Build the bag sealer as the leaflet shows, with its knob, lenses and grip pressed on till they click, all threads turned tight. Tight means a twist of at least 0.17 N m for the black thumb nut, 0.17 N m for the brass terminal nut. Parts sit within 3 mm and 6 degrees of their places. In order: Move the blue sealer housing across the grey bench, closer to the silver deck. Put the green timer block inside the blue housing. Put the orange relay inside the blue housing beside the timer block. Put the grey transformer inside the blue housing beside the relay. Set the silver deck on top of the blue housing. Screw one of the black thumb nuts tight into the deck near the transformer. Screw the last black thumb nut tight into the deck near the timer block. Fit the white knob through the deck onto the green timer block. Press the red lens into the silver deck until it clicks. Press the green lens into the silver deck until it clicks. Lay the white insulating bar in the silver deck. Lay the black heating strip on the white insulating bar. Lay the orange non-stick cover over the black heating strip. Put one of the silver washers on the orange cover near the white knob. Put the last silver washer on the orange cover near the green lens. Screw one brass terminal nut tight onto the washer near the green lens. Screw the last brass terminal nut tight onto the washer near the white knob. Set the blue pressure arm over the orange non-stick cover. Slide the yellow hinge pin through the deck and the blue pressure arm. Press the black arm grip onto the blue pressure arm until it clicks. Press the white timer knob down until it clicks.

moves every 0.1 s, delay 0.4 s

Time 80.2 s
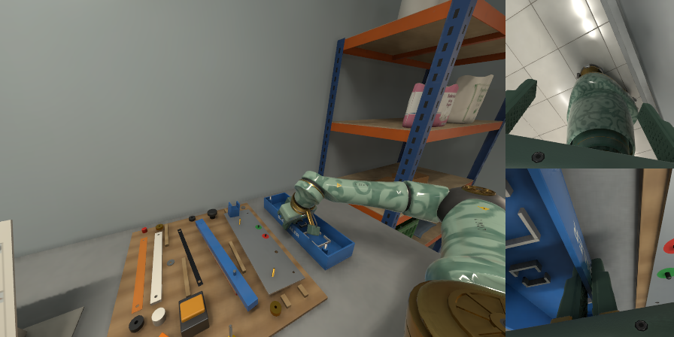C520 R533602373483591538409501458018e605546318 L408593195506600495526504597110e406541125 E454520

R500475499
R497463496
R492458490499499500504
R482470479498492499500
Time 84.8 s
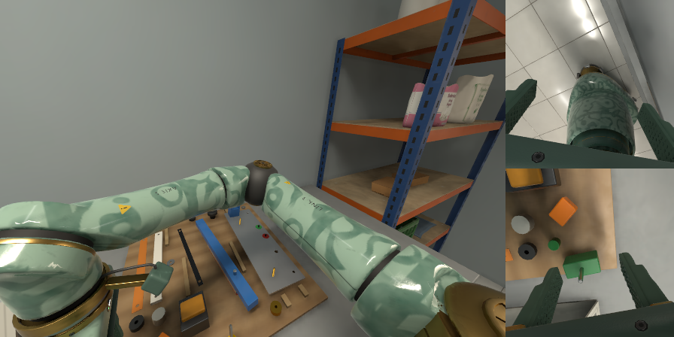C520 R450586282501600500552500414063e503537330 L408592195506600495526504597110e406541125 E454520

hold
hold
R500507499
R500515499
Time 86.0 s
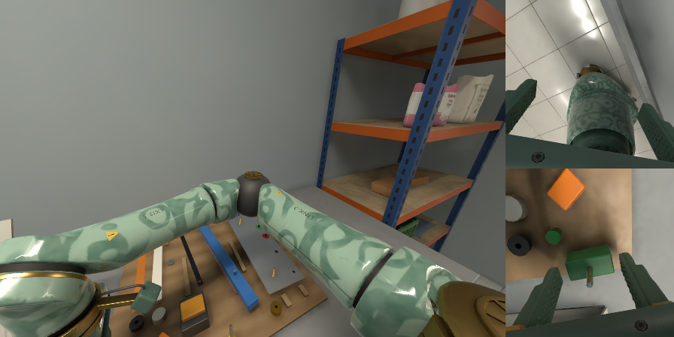C520 R446598282500600500552500415063e501543329 L408592195506600495526503597110e406541125 E454520

hold
R501500499500500500460
R501500499500500500460
R500499500500500500460
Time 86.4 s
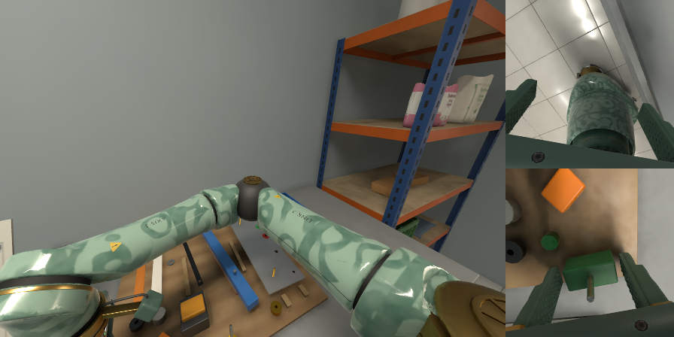C520 R446600282500600500552500415063e501545329 L408592195506600495526504597110e406541125 E454520

R500499500500500500490
R501496500500500500490
R501491499500500500490
R500483499
R500475500
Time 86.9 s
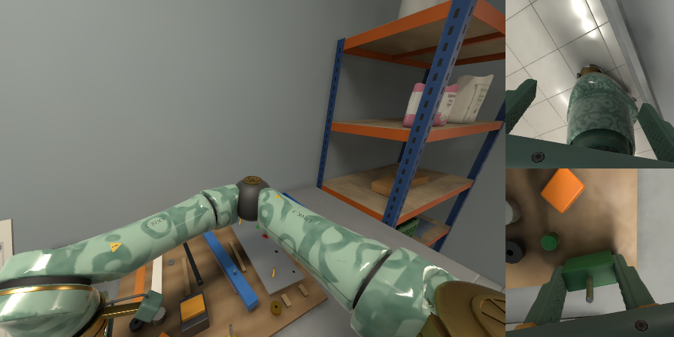C520 R446600282500600500552500415049e501545329 L408592195506600495526504597110e406541125 E454520

R501470500
R501468500e501484498
R501471499
R501479499
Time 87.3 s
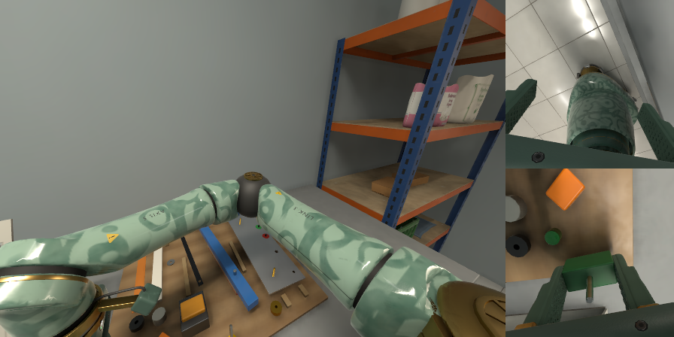C520 R446594282500600500552500415049e501541329 L408592195506600495526504597110e406541125 E454520

R500488500
R500495500
hold
R501499499
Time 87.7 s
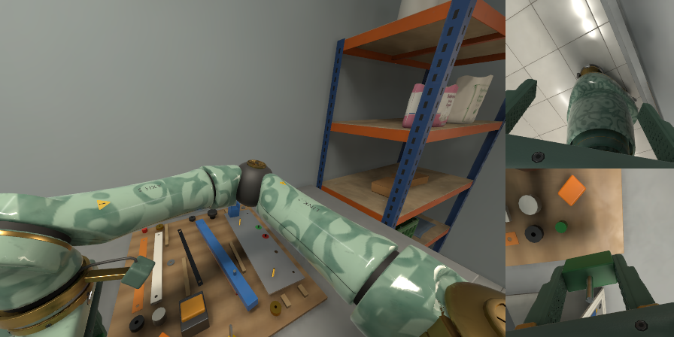C520 R446582283500600500552500415049e501535328 L408593195506600495526504596110e406541125 E454520

hold
R504499504
R510499513
R518499524500501500500
R526500534
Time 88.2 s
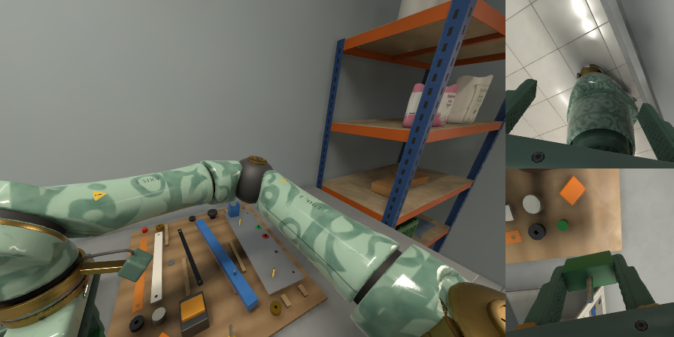C520 R446581282500600500552500415049e501534328 L408593195506600495526503596110e406541125 E454520

R531500539500502500500
R533500542
R534500543500501499500
R534499543500501499500
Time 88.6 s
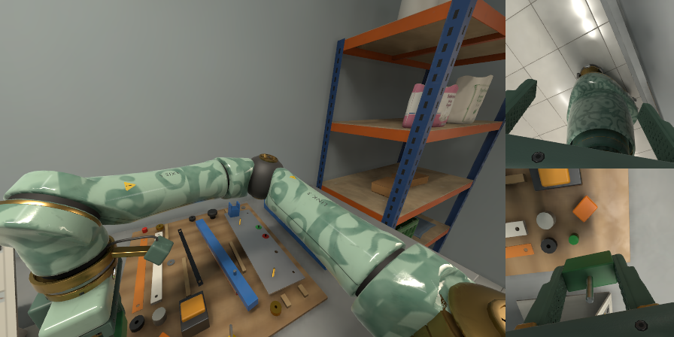C520 R453581292500600500552500414049e511534334 L408593195506600495526503597110e406541125 E454520

R534499543
R534500543501502499500
R534500543
R534499543500501500500
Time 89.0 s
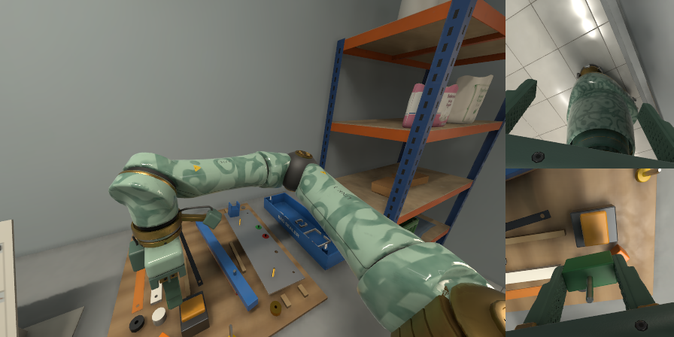C520 R468581310499600499550500413049e533534341 L408593195506600495526503597110e406541125 E454520

R534499543500501500500
R534500543501502500500
R534499543501502499500
R534499543
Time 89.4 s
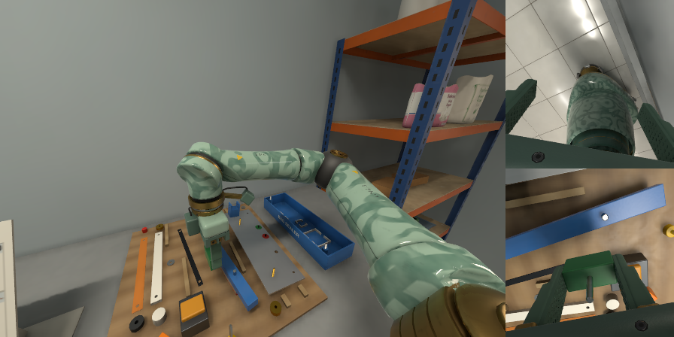C520 R483581328499600499548500412049e553535343 L408593195506600495526503597110e406541125 E454520

R534500543500501500500
R534500544500502500500
R534499543
R533499543501501499500
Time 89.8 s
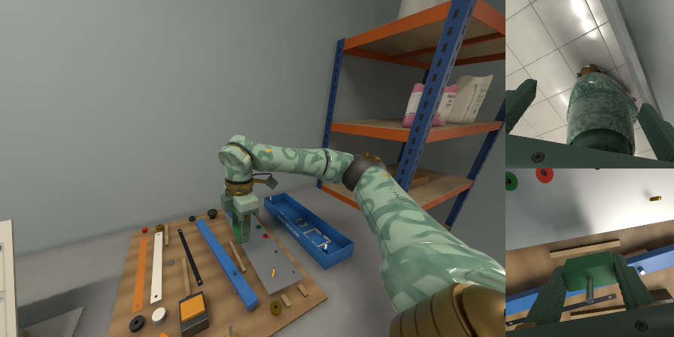C520 R497581347500600499546500411049e568536340 L408593195506600495526503597110e406541125 E454520

R533500543501501499500
R534500544501502500500
R534500543
R532501541
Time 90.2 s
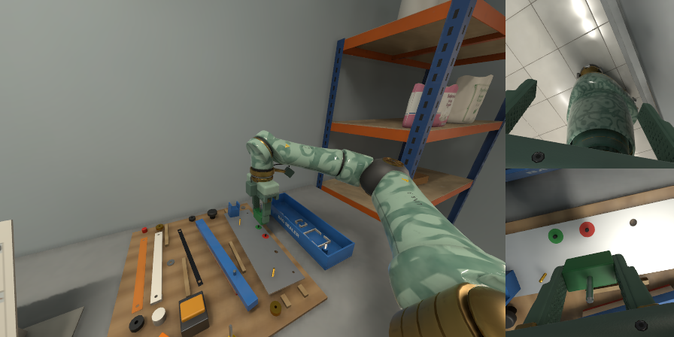C520 R512582365500600499545499411049e577538337 L408593195506600495526503597110e406541125 E454520

R525506533501501499500
R515514521
R507514509
R503507503
